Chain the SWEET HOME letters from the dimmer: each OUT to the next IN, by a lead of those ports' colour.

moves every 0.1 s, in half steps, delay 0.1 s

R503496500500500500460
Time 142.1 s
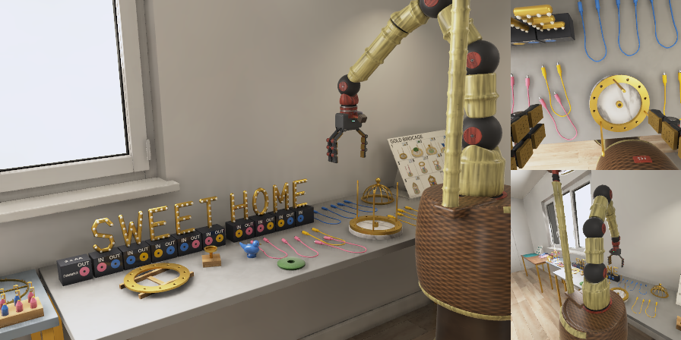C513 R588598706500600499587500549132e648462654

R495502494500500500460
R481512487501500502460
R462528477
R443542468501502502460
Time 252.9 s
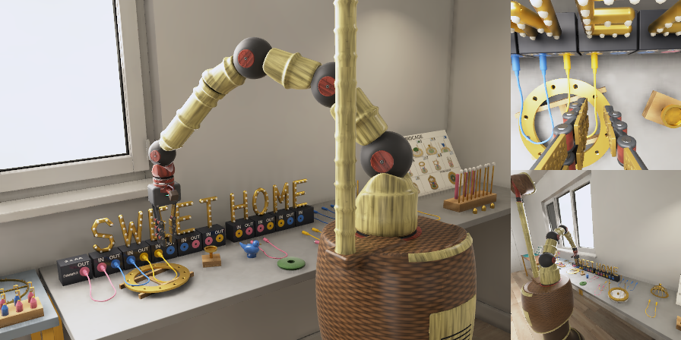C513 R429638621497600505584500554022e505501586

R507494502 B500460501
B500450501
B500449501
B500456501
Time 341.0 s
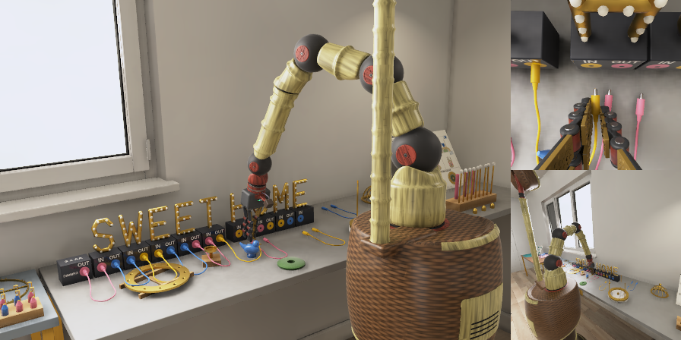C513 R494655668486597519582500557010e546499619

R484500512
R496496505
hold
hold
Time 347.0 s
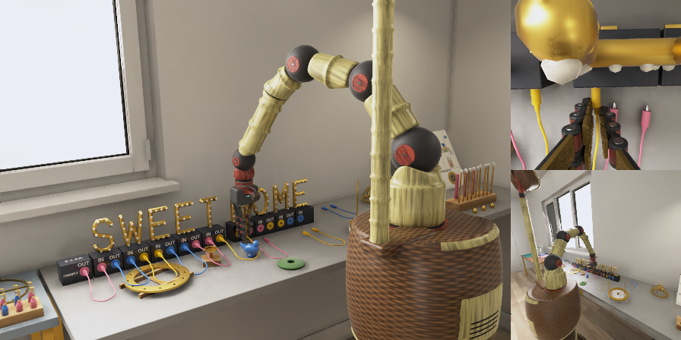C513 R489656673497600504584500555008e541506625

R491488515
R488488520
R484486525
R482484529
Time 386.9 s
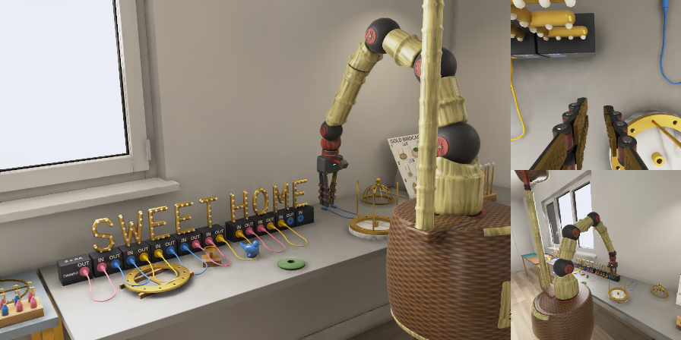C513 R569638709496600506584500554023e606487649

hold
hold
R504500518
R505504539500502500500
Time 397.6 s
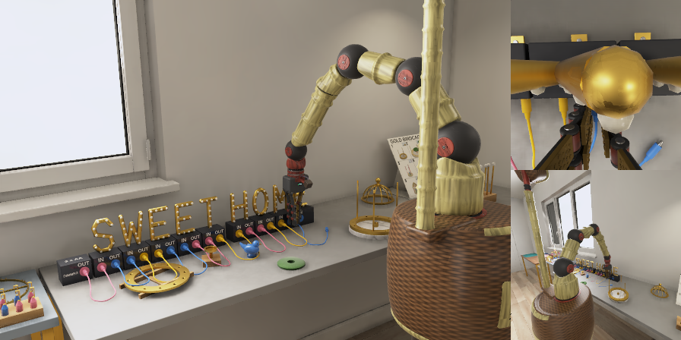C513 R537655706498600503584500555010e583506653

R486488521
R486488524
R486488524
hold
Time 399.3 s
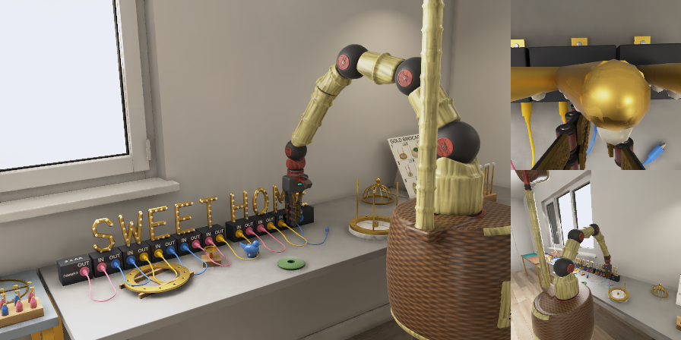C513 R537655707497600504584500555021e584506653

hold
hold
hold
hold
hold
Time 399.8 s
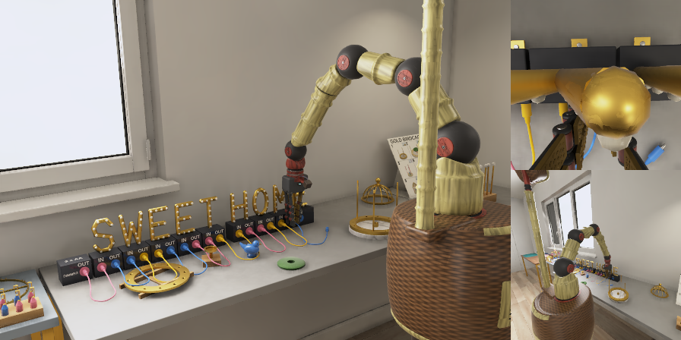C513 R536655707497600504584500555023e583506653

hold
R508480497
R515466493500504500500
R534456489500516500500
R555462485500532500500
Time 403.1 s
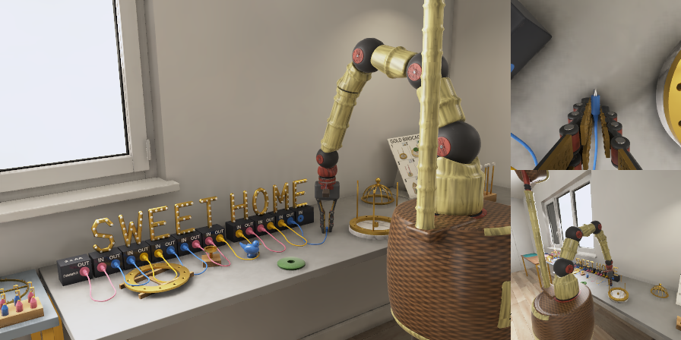C513 R567662700500600505599501485011e596502654

R503498498500500500500
hold
hold
hold
R500480500
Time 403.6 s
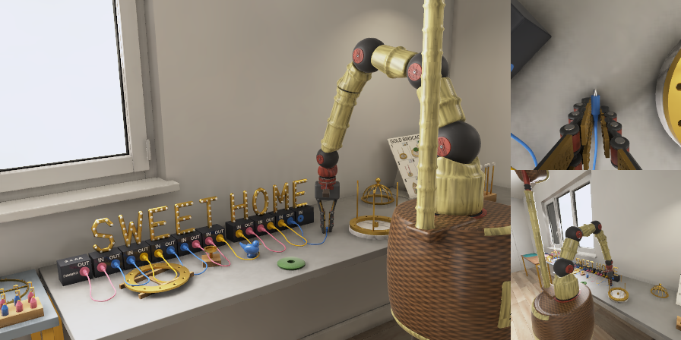C513 R567662700500600505599501485010e596502654

R495462504500498500500
R480452513500482500500
R468460517500462500500
R457476523500444500500
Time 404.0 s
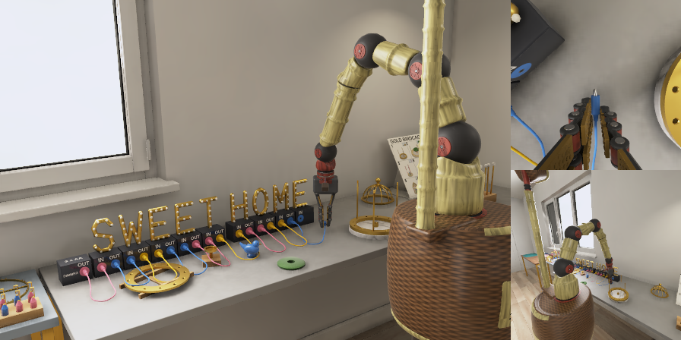C513 R564655702500600505600501493010e597498652

R452490527500436500500
R452496527500434500500
R452498527500436500500
R461502525500450500500
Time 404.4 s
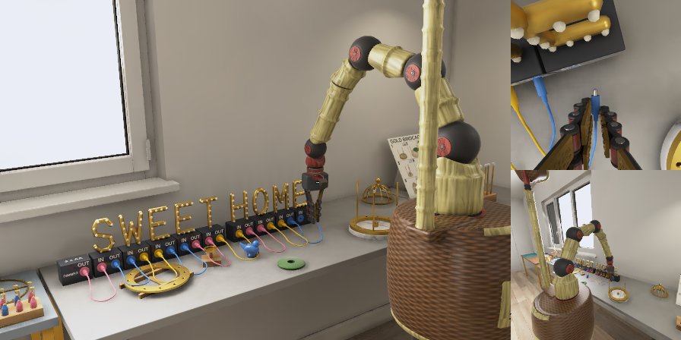C513 R554654707498600504593500537010e593500653

R472508522500468500500
R487506513501486502500
R496498505
hold
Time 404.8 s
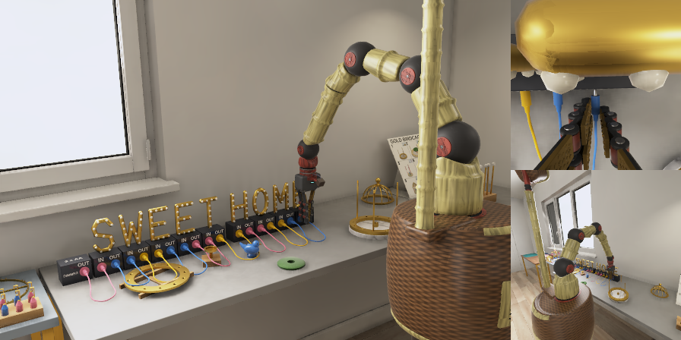C513 R549655711497600504584500555010e590504656

hold
R503498500
hold
R503498500
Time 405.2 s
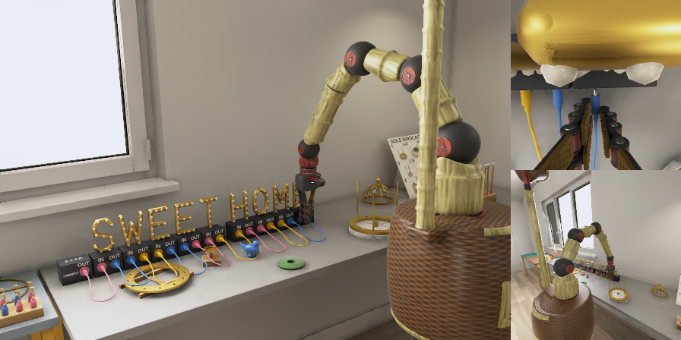C513 R549655711497600504584500554010e590504656

hold
hold
R501498502
R498498504
R496498508
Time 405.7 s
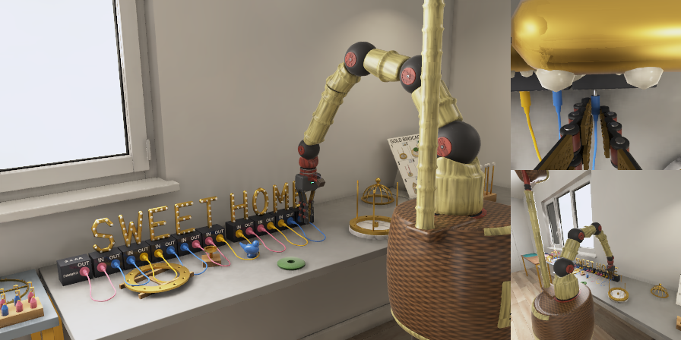C513 R549655711497600504584500554010e590504656

R495496509
R496494511
R494492512
R492492516
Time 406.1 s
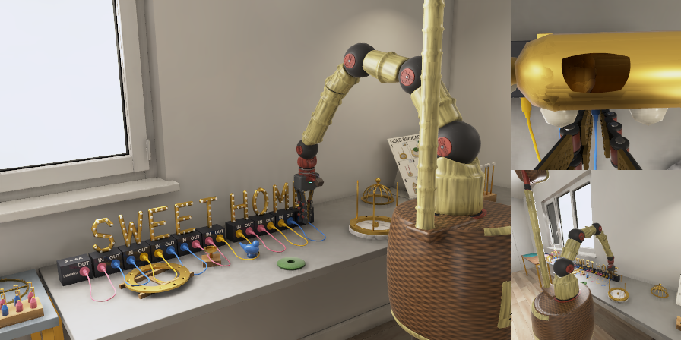C513 R548656713498600503584500554010e590506657

R489490519
R489490521
R486488524
R486488524
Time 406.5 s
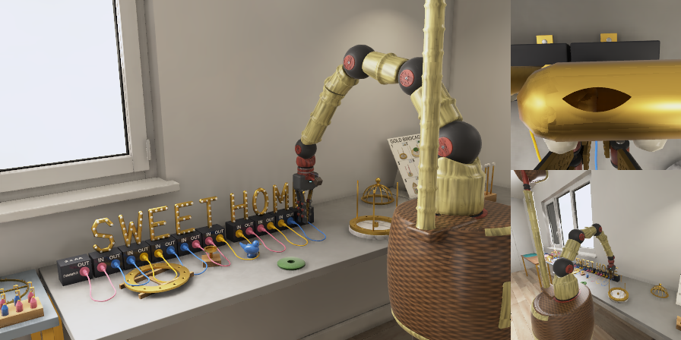C513 R547655713499600502584500554010e589507658

R487488523
R493490513
R499494506
R503494500
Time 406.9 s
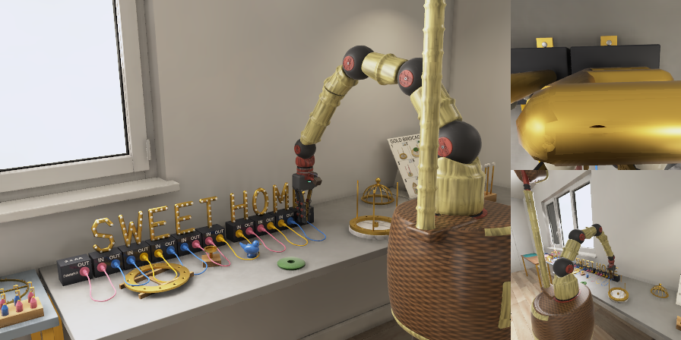C513 R547656714498600502584500554010e589507658

R505494496
R505494496
hold
hold
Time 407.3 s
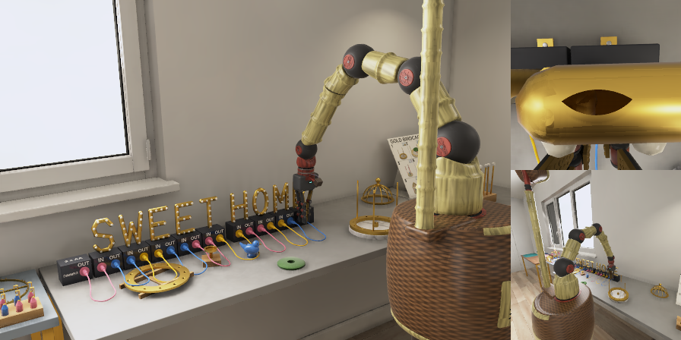C513 R547656714497600504584500554010e589506657

R505494496500500500510
R505494496500500500507
hold
hold
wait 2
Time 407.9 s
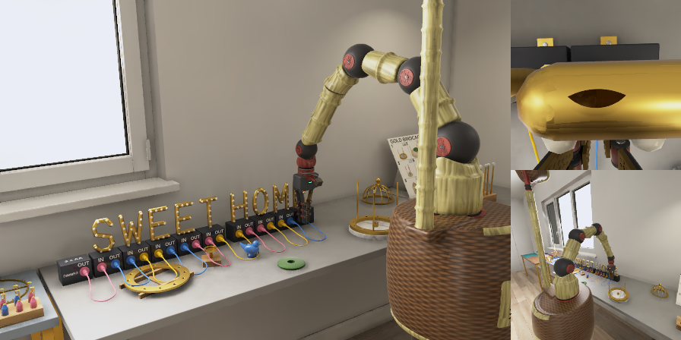C513 R547656714497600504584500554013e590506657

R505498494
R511498484
R514498479
R509496485
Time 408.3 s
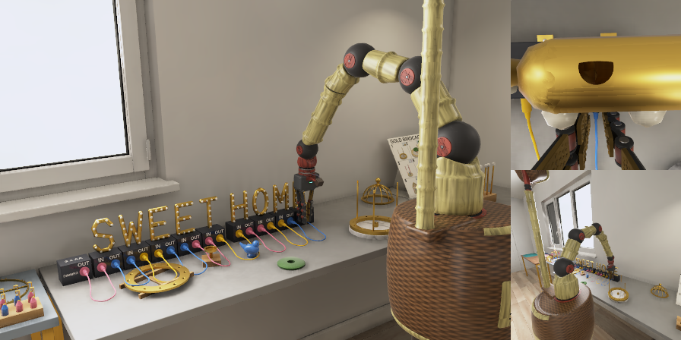C513 R548656712497600504584500554017e590505656

hold
hold
R503498500500500500483
hold
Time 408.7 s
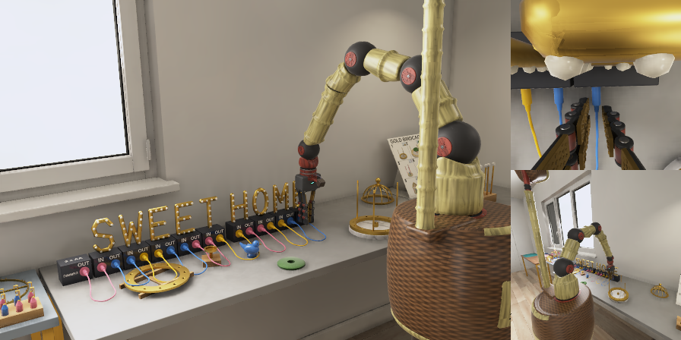C513 R549655710497600504584500554017e590504656

hold
hold
hold
hold
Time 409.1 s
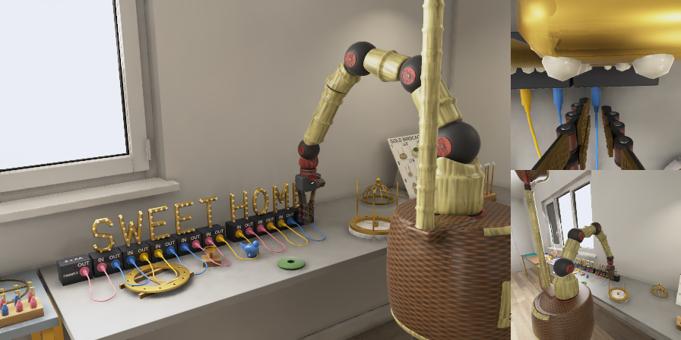C513 R549656710497600504584500554014e590504656

hold
hold
hold
hold
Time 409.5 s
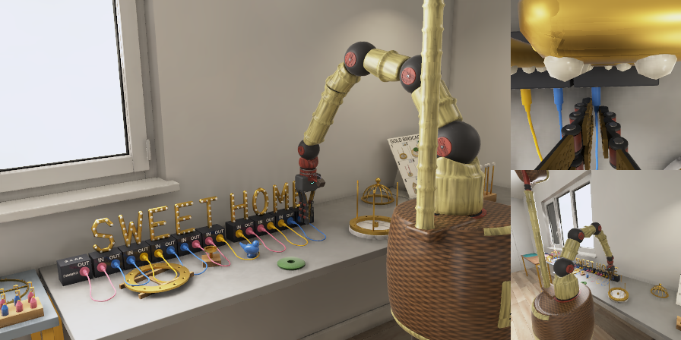C513 R549656710497600504584500555008e590504656

R503496500
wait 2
R499494506
R496492511
R492490516
R487488523
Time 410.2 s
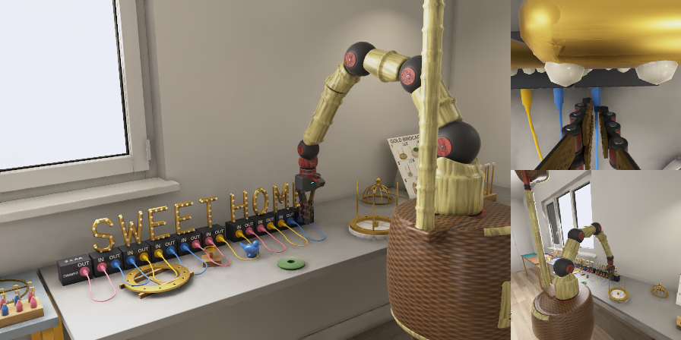C513 R549655710498600503584500555008e590505656

R484486528
R482484532
R482486532
R480484536
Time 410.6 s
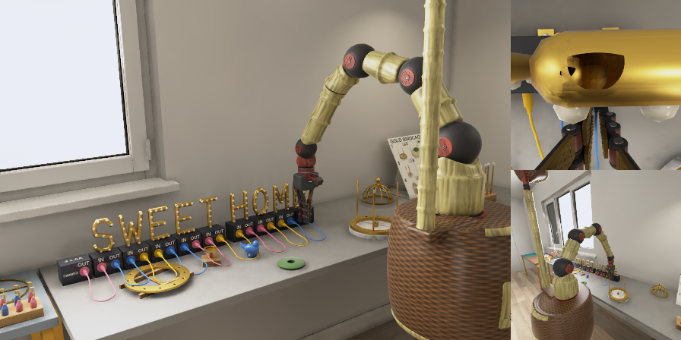C513 R548655711499600501584500555008e589506657

hold
R482484529
R489488519
R496494508
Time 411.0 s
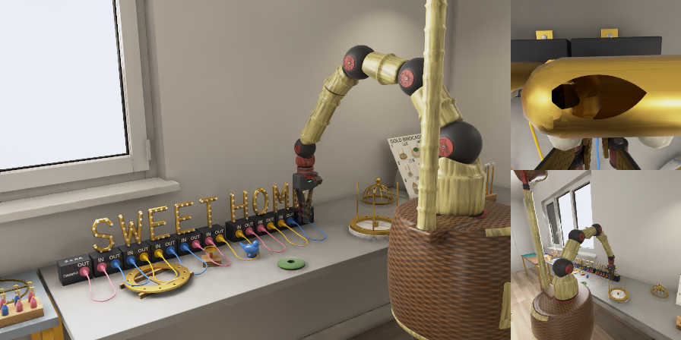C513 R548655712500600500584500555008e588507658

R502496499
R505498494506502505514
R505498494
R506498495501500502500
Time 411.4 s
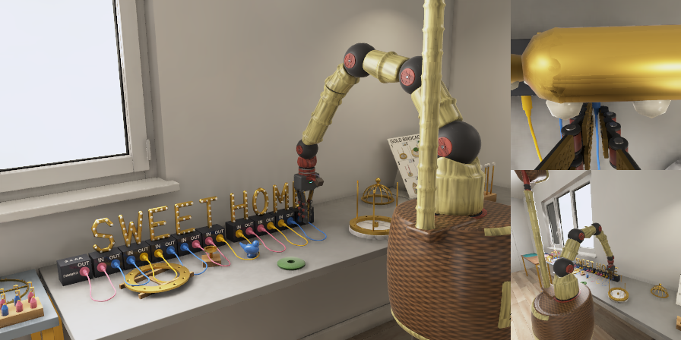C513 R548655712497600504584500554008e590505657

hold
hold
hold
R502496499
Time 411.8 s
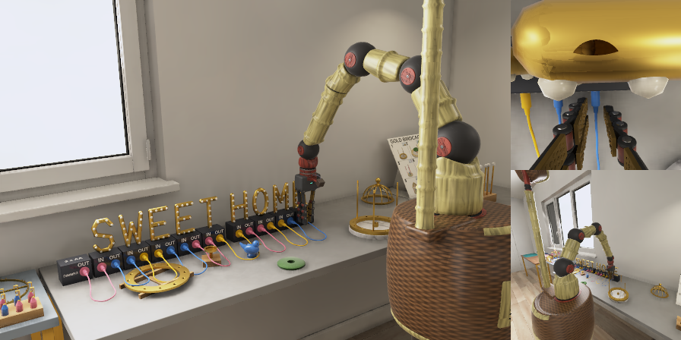C513 R549656711497600504584500554023e590505656

hold
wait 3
R503494498
hold
hold
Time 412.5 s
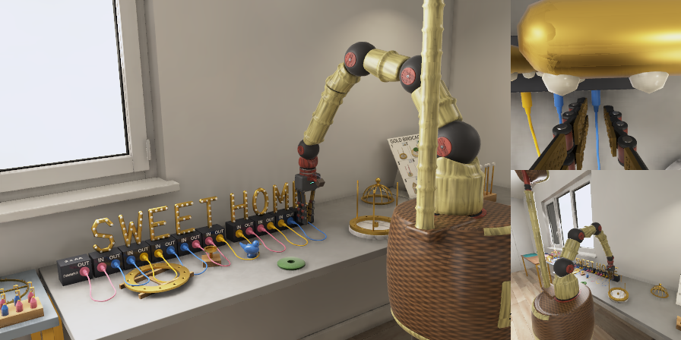C513 R549655711497600504584500554022e590504656

hold
R505480496
R507458492500500500538
R511430484
R517416476
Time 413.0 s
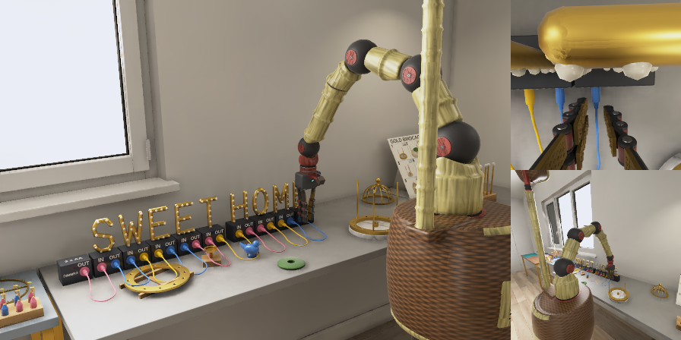C513 R549652710497600504584500554022e591502654

R524406466
R529404459
R533408451
R537412446
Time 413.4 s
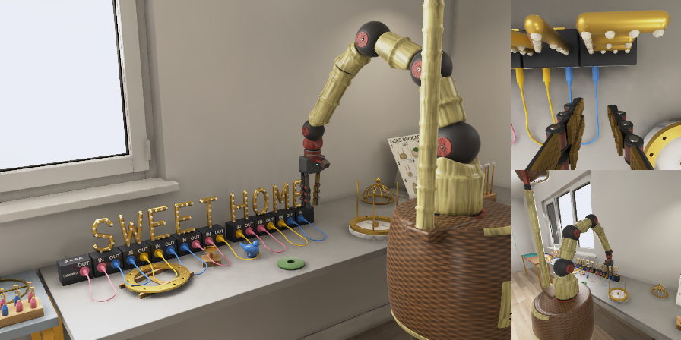C513 R553634704496600505584500554038e598488644

R537418446
R535424450
R528440461
R519458472
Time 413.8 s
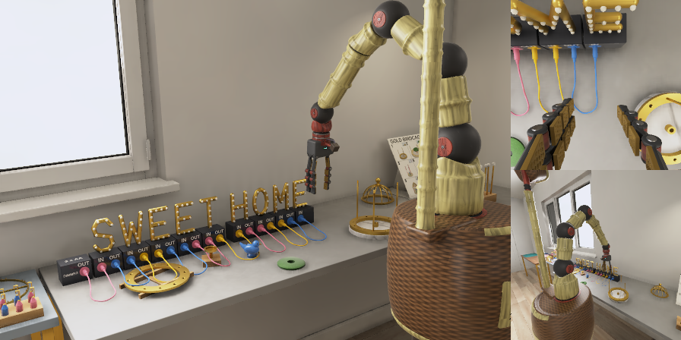C513 R560618693496600505584500554060e607475631

R510478487
hold
hold
hold
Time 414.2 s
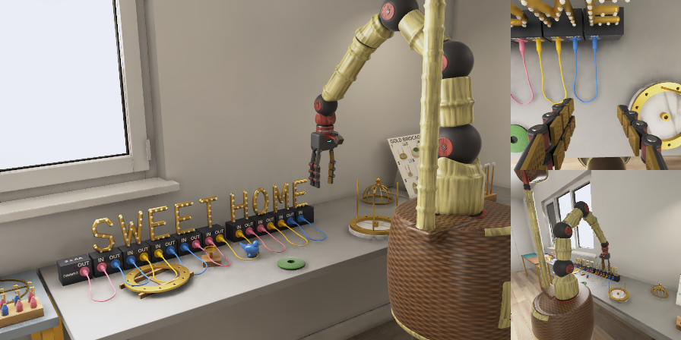C513 R562613690497600504584500554060e611472627

hold
hold
hold
hold
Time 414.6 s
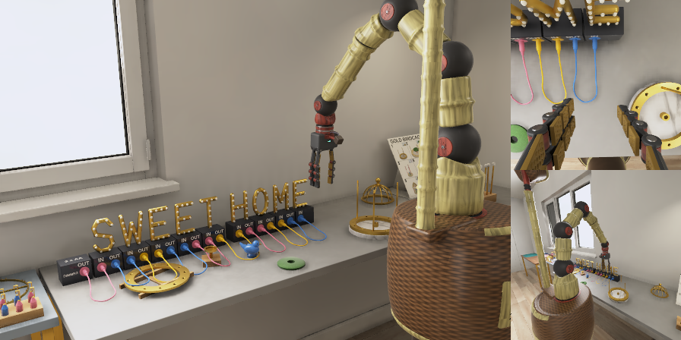C513 R562613690497600504584500554060e611472627

hold
hold
hold
hold
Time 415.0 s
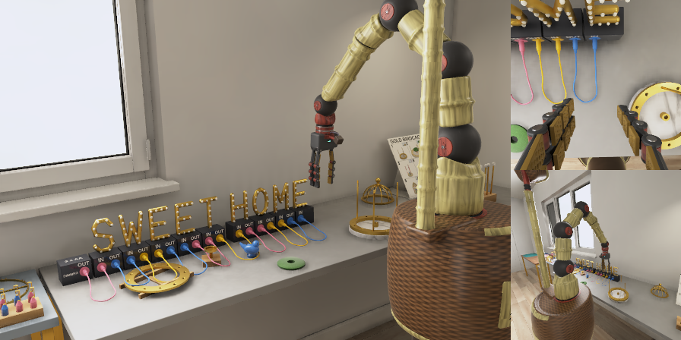C513 R562613690497600504584500554060e610472627

hold
hold
hold
hold
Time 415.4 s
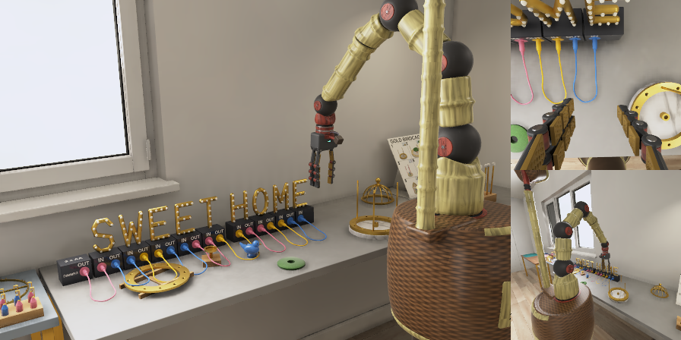C513 R562613690497600504584500554060e611472627

done
